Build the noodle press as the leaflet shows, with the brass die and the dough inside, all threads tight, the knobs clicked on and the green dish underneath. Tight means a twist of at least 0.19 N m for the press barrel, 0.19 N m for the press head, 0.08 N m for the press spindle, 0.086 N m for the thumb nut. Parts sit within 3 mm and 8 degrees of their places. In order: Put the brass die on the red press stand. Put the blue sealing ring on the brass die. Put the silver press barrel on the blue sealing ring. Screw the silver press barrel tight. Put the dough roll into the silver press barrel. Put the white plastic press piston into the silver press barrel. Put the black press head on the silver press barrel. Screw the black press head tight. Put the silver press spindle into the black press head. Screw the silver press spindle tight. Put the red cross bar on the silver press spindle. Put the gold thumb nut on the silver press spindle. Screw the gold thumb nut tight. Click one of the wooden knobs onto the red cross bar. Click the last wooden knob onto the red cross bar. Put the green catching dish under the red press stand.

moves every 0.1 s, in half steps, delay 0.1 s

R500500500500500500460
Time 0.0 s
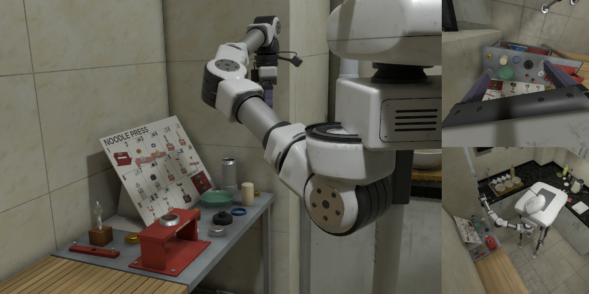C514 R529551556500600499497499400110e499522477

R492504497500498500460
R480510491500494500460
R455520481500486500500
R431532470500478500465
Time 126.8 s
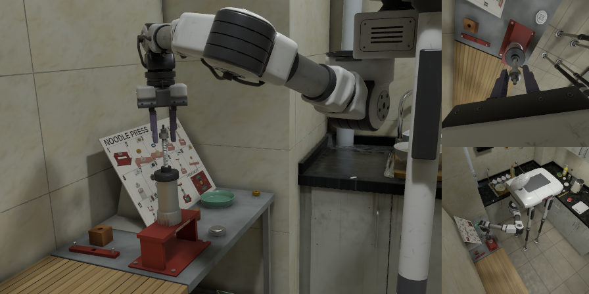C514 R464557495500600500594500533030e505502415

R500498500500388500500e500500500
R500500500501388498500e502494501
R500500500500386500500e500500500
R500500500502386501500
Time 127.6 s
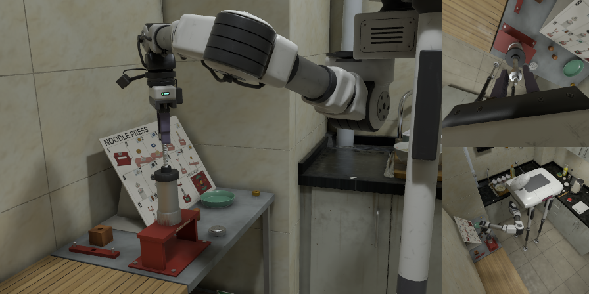C514 R464556495500600500463500593030e505503415

R500500500500432500500
R500500500500474500500
R500500500
R500500500500500500484
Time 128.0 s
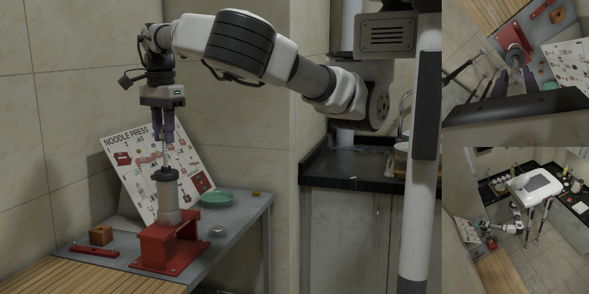C514 R464556495500600500429500570030e505503415

R500500500
hold
hold
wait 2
R501500498500508500500
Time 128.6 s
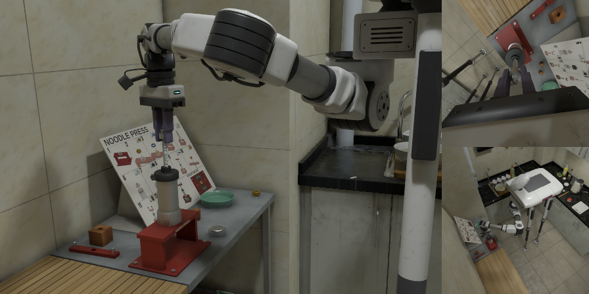C514 R464556495500600500429500570021e505502415

R501500498500544500500
R501500498500586500490
R501500498500608500500
R501500498498614499500
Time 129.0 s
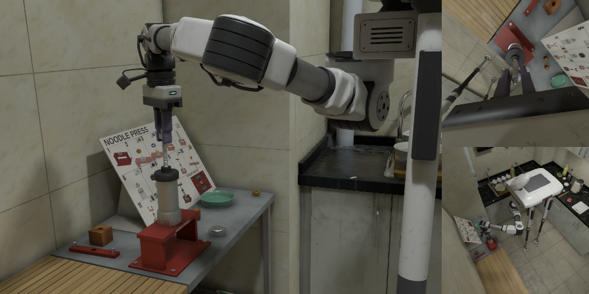C514 R464556495500600500453500588021e504505414

R501500498498614499500e484544499
R501500498500614500500e488534499
R501500498500614500500e500502500
R500500500500612500500
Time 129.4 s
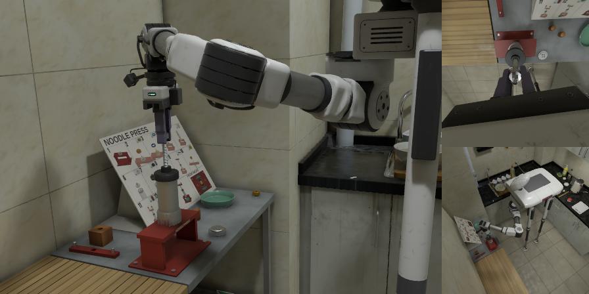C514 R464557495500600500532500595021e501513414

R500500500500612500500e500500500
R500502500500614500500e500498500
R501502498499614502500
R501502498499614502500e502496501
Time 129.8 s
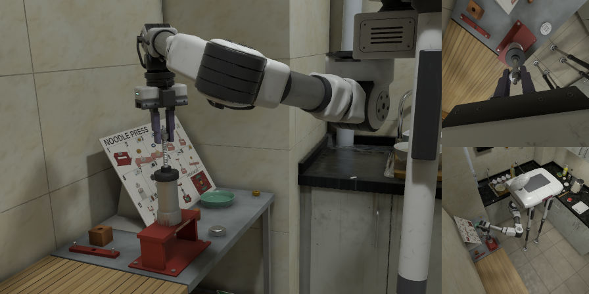C514 R464557495500600500591500542021e502513414

R500502500498612499500
R503500499500612500500e499504502
R503500499500614500500e503494499
R503502499500614500500
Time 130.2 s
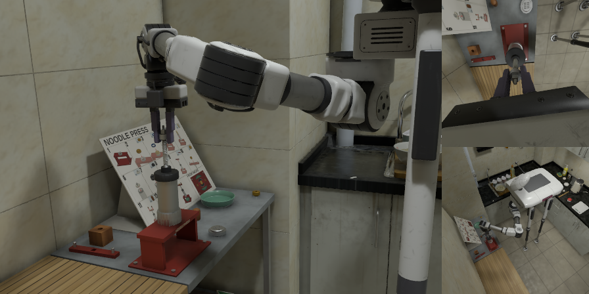C514 R464557495500600500593500463021e501514414

R503502499499614502500e497508501
R503500499497614501500e501498498
R503500499498612499500
R503500499498612499500e501498498
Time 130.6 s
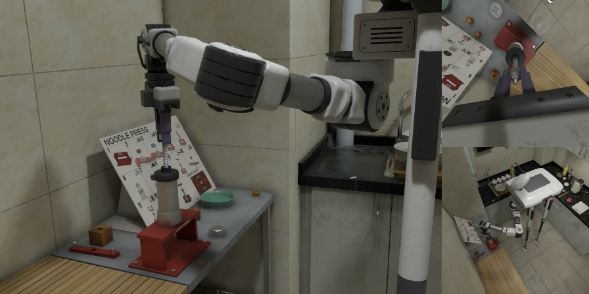C514 R463557495500600500537500407021e501514414

R503500499498614499500e503492499
R503500499498614499500
R501500498497614501500
R501500498499606502500
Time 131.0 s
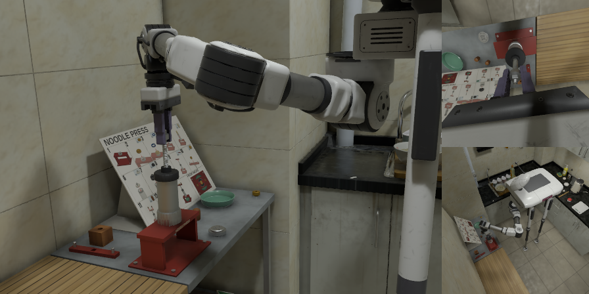C514 R463557495500600500458500409021e501514414

R501500498500568500500
hold
hold
hold
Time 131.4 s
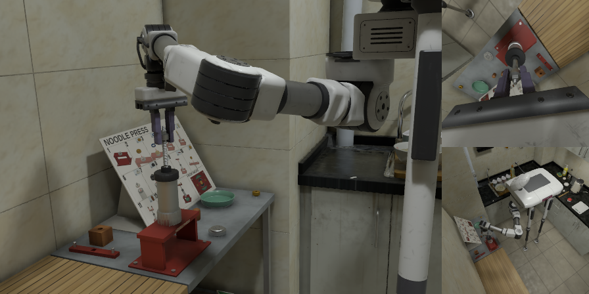C514 R463557495500600500419500441021e500519414

R501500498500500500510
R501500498500500500509
hold
hold
R500500500500474500500
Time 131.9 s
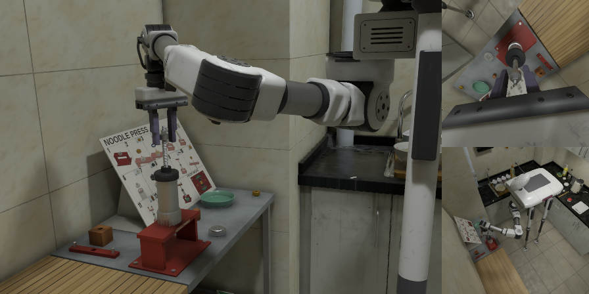C514 R464557495500600500419500441031e500519414

R500500500500432500500
R500500500500400500500e511464498
R500500500500388500500
R500500500500388500500
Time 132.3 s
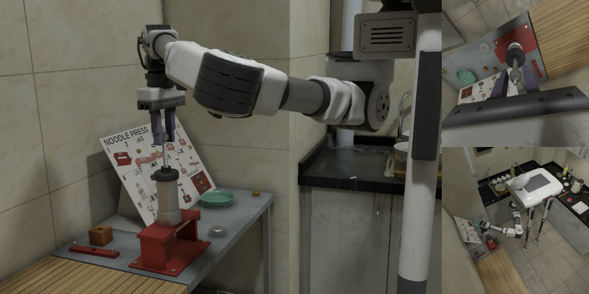C514 R464557495500600500449500414030e501515414

R502500501503388499500
R500500500502388501500
R500500500500386500500
R500498500501386498500
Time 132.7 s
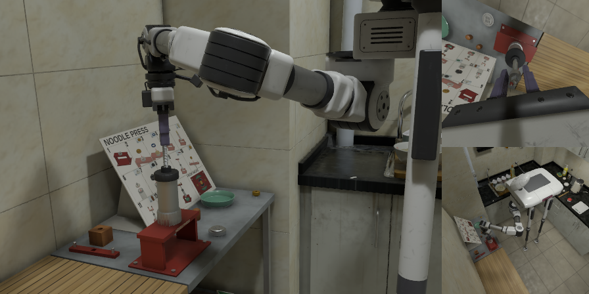C514 R464557495500600500527500404030e503508414

R500500500503388499500e506486502
R500500500502388501500e504492501
R500500500500388500500e498506499
R500500500500388500500e500500500
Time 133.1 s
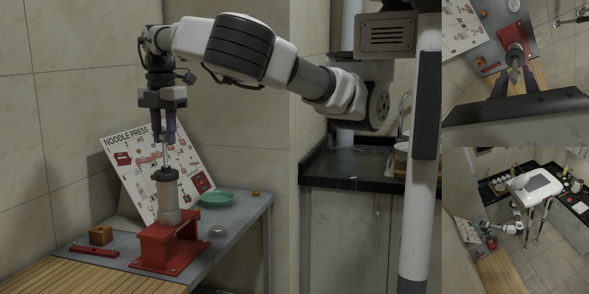C514 R464557495500600500589500453030e505503415

R500500500500388500500e500500500
R500500500500386500500e500498500
R500500500502386501500e503494499
R500500500502388501500e499504497
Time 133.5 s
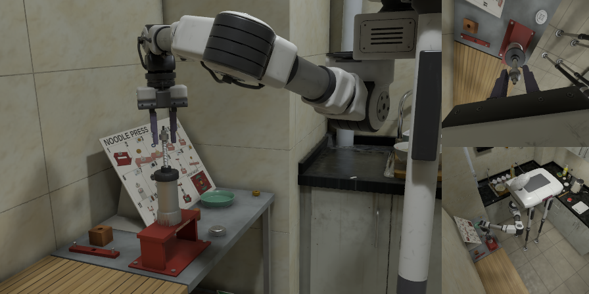C514 R464557495500600500598500522030e505503415

R500500500502388501500
R499500502501388498500e497504501
R500500500500386500500e500502500
R500500500500388500500e500502500
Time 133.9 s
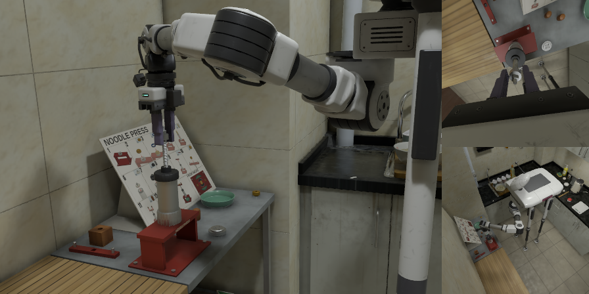C514 R464557495500600500542500591030e505503415

R500500500500388500500e501500498
R500500500502388501500e498504499
R500500500502386501500e498506499
R500500500500410500500
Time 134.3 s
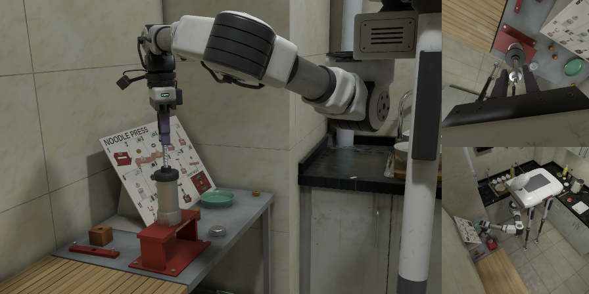C514 R464557495500600500464500593030e505503415

R500500500501454498500
hold
R500500500500500500500
R500500500500502500484
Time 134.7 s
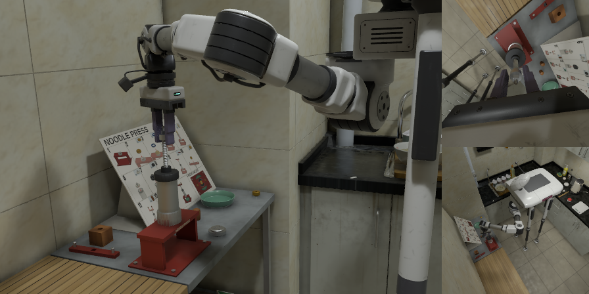C514 R464557495500600500429500571030e505503415

hold
R500500500500500500500
hold
hold
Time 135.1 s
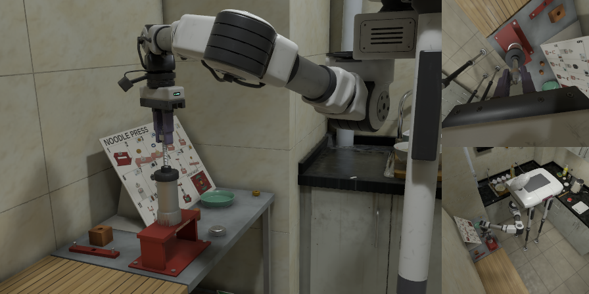C514 R464557495500600500430500571022e505503415

hold
R501500498500524500500
R501500498500568500490
R501500498497602501500
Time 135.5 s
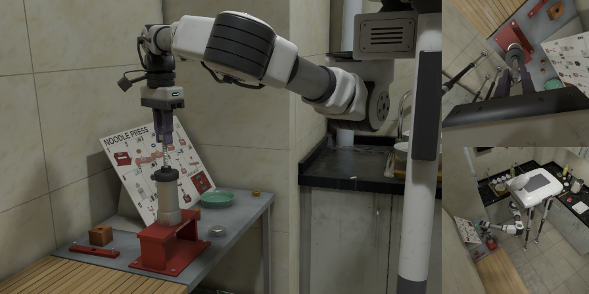C514 R464557495500600501439500579021e505503414

R501500498497614501500
R501500498500616500500e484544499
R501500498500614500500
R501500498500614500500e492524502
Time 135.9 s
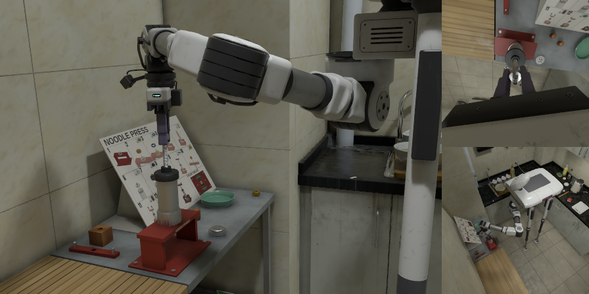C514 R464557495500600500515500599021e502511414

R501500498498616499500e500500500
R501500498498616499500
R501502498500614500500e502494501
R500500500499614502500
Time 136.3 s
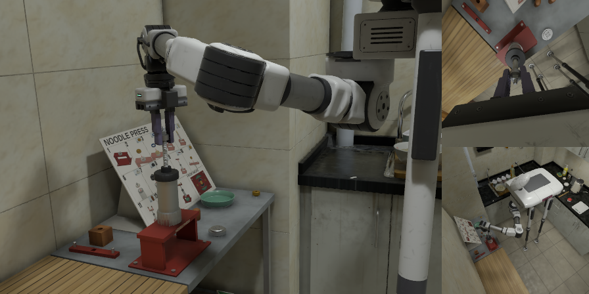C514 R464557495500600500583500556020e501514414

R501500498499614502500e498508499
R500500500500616500500e502494501
R501500498500616500500
R503502499499614502500e501500498
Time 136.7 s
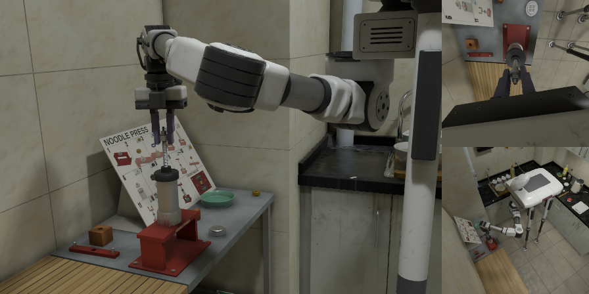C514 R463558495500600500599500488020e501514414

R503502499497614501500e502492501
R503502499497616501500
R503500499498616499500e501498498
R503500499498616499500e502496497
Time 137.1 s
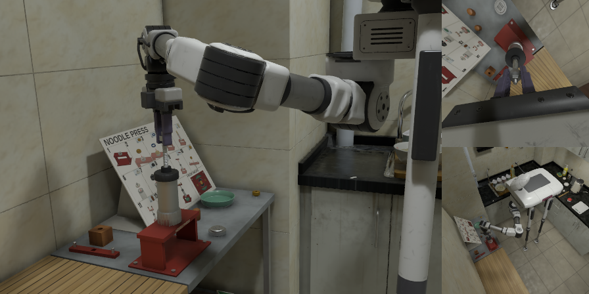C514 R463558495500600500550500413021e501514414

R503502499500614500500
R503500499498598499500e496508502
R503500499498568499500e503490499
R501500498500540500500e508480498
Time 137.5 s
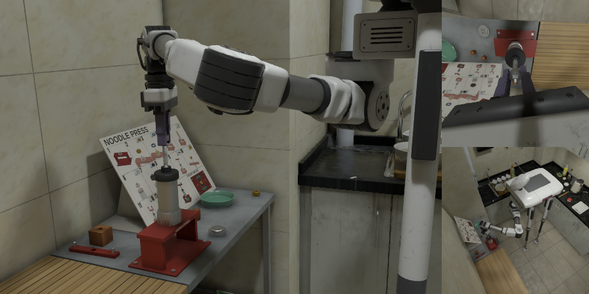C514 R464558495500600500479500402021e501515414

R500500500500524500500
R500500500500514500500
R500500500500510500500
R500500500500508500500
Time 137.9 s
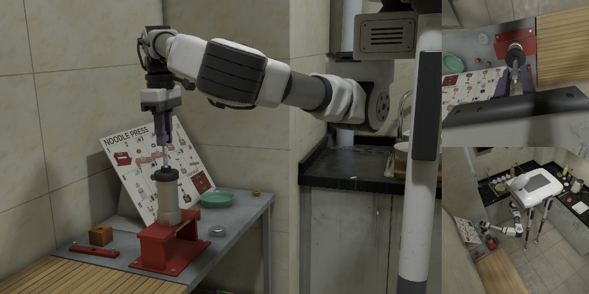C514 R464558495500600500464500407021e502513414

hold
hold
R500500500500500500513
hold
hold
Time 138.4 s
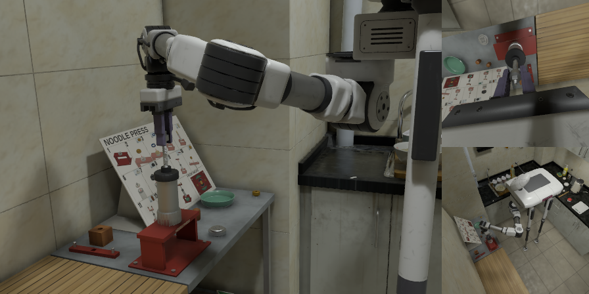C514 R464558495500600500462500407021e502513414

hold
hold
hold
R500484500
R500464500
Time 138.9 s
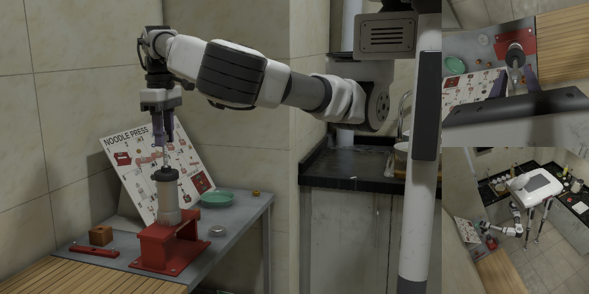C514 R464558495500600500462500407034e502513414

R500430500
R496408499500500500504
R477410501
R456438504
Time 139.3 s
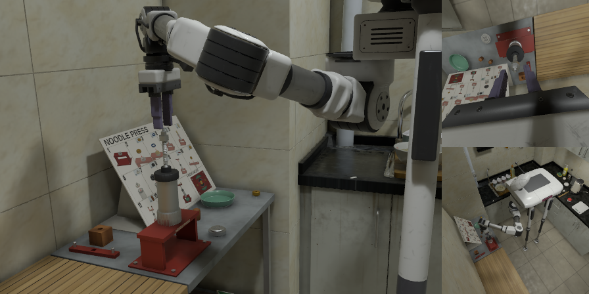C514 R463545495500600500462500407034e502507416

R442506504
R437570503499498502500
R437606503
R440612502500498500500
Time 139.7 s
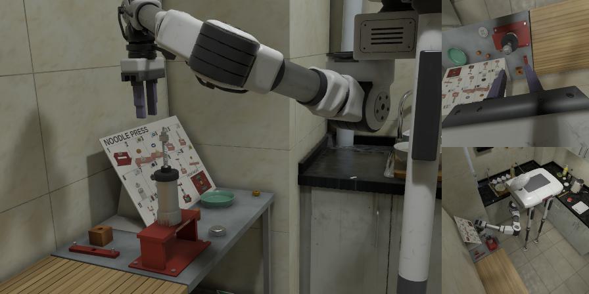C514 R453544495500600500463500407038e498507421

R442612504500498500500
R443614502
R443614502501498503500
R443614502
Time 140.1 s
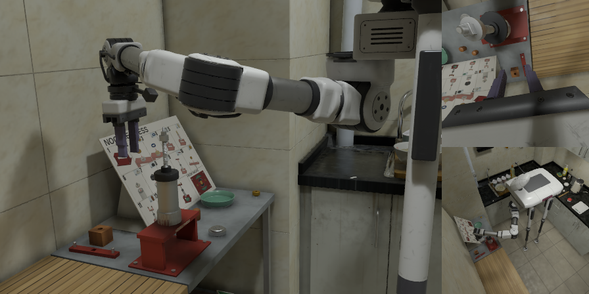C514 R441567496501600500464500407038e493519424

R443612505
R444612503500498500500
R447614503
R452616503
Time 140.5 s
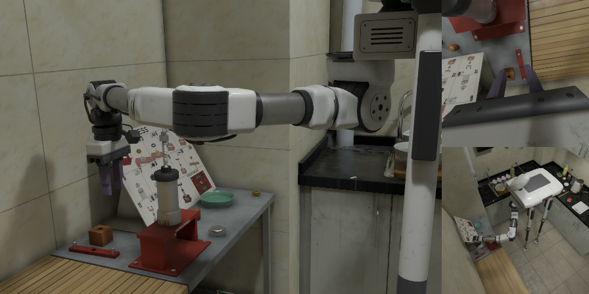C514 R429590497501600500465500406038e488530429

R464616502
R477610501
R490584500
R496552499
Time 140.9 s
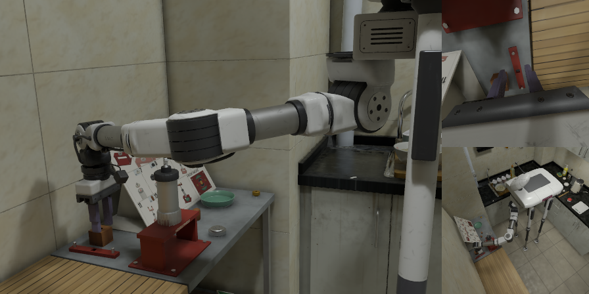C514 R421613497501600500465500406038e486542435

R498524499
R500512500
hold
hold
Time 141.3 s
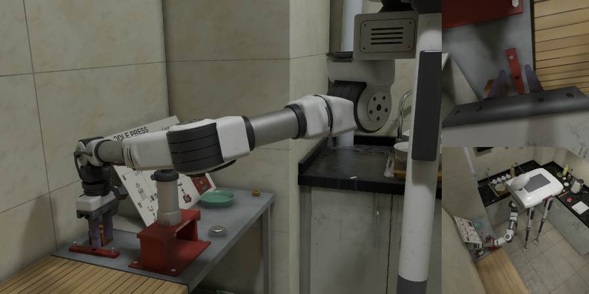C514 R421620497501600500465500406038e486546436

hold
R502514501
R501530503500498500500
R501540503
R499538502
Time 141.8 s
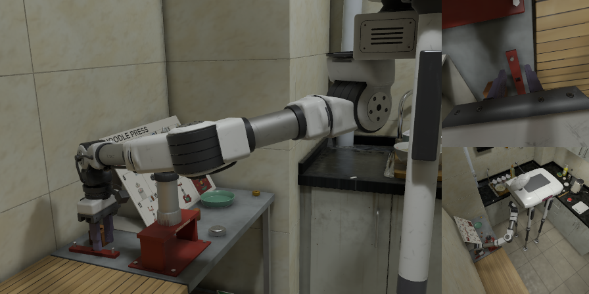C514 R421623497501600500466500406038e486547437

R500524500
R500508500
hold
R500500500499500502476
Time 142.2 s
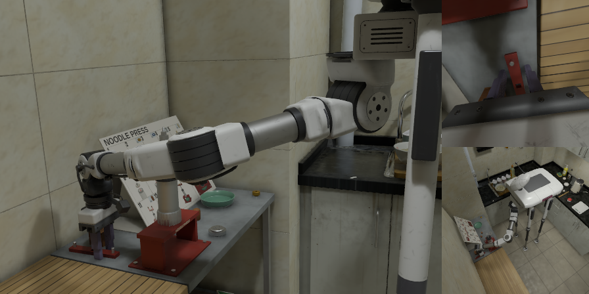C514 R421628497500600500466500406038e486550438

hold
hold
hold
hold
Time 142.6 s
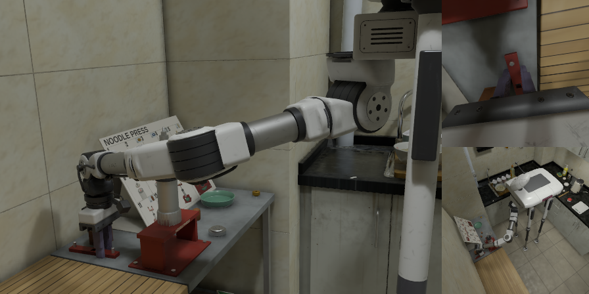C514 R421628497500600499466499406022e486550437

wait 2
R500500500501500498490
hold
R500500500500500500500
hold
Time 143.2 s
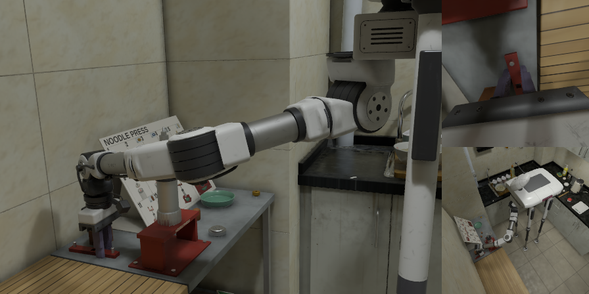C514 R421628497500600500466500406021e486550437

hold
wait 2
R500482500
R502460501
R500424500
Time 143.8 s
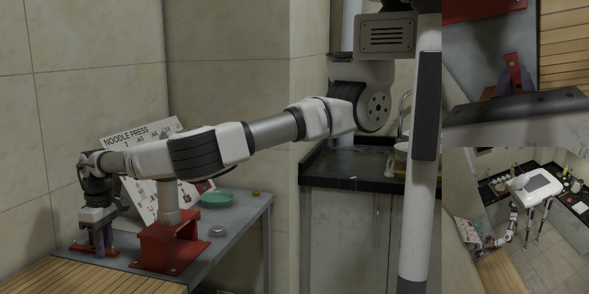C514 R421626497500600500466500406021e486549437

R503396499
R503378499500496500500
R507374500500492500500
R515372503500486500500
